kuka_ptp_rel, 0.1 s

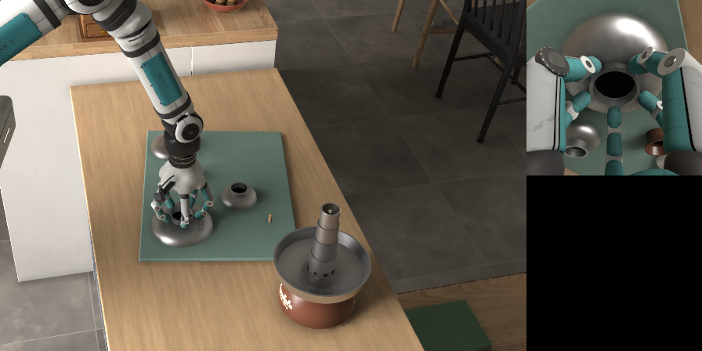R joints -30 54 103 0 22 -70, 495 253 832, 0 0 -100, -17 99 0, 56, tips 0 -36 146, 35 -12 146, 21 30 146, -21 29 146, -35 -11 146. Torso joints 802. Base. Camera 564 -1076 2039, 6 77 -63, 100 -3 6

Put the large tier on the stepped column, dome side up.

GRIP(5.5)
SET_thumb({thumb_x 0.0, thumb_y 8.6, thumb_z -5.3})
SET_index({index_x -11.0, index_y 3.9, index_z -8.4})
SET_middle({middle_x -6.7, middle_y -9.9, middle_z -8.4})
SET_ring({ring_x 7.7, ring_y -9.9, ring_z -8.4})
SET_little({little_x 12.0, little_y 3.2, little_z -8.4})
